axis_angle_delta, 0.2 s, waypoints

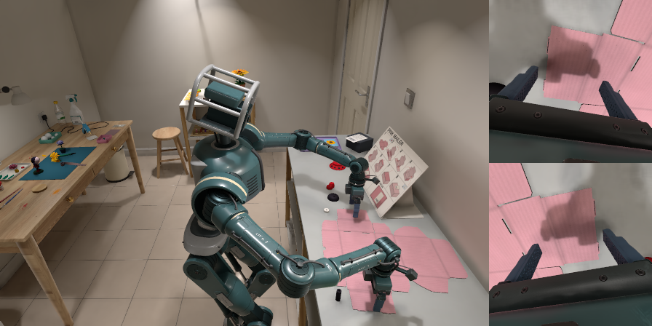R 544 -247 42, -1 10 -100, 0 -100 -10, 100. L 544 201 41, -1 -10 -99, 0 -99 10, 100. Base. Camera 277 -982 935, -16 86 -49, 99 15 -5

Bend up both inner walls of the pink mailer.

right position: 0.0 -0.1 -2.1; rotation: -0.21 -0.96 0.16 0.2
left position: 0.0 0.0 -2.1; rotation: -0.37 -0.87 -0.32 0.2
